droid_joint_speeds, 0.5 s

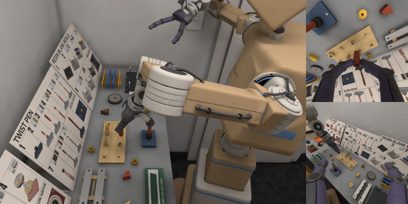R joints 82 57 -41 137 -66 -3 -152, 400 -139 382, 55 70 -45, 80 -60 4, 126, tips 0 -74 146, 0 74 147. L joints 110 29 -117 110 -59 -11 66, 458 196 137, 37 -9 -92, 23 97 0, 10, tips 0 13 146, 0 -14 147. Torso joints 580. Base. Camera 231 809 784, 15 -77 -62, -97 -25 7

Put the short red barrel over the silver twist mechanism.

[0.00, 0.00, 0.00, 0.00, 0.00, 0.00, 0.00, 0.00, 0.000, 0.000, 0.000, 0.000, 0.000, 0.000, 0.24, -0.21, 0.28, 0.39, -0.17, 0.19, 0.31, 1.00, 0.000, 0.000, 0.000, 0.000, 0.000, 0.000, 0.000, 0.000, 0.000, 0.000]
